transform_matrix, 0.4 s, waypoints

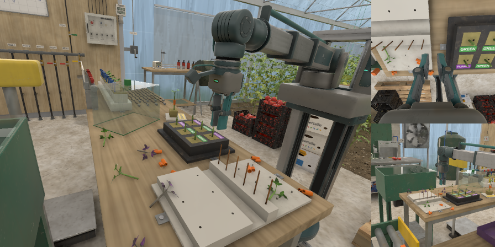R 786 170 1005, 0 0 -100, 0 -100 0, 16. Camera 1099 542 1174, -46 -81 -35, -88 47 7
matrix: 1.000 -0.002 -0.001 0.786 -0.002 -1.000 -0.002 0.170 -0.001 0.002 -1.000 1.005; gripper: 0.016

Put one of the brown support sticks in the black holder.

matrix: 1.000 -0.001 0.001 0.789 -0.001 -1.000 0.004 0.197 0.001 -0.004 -1.000 0.983
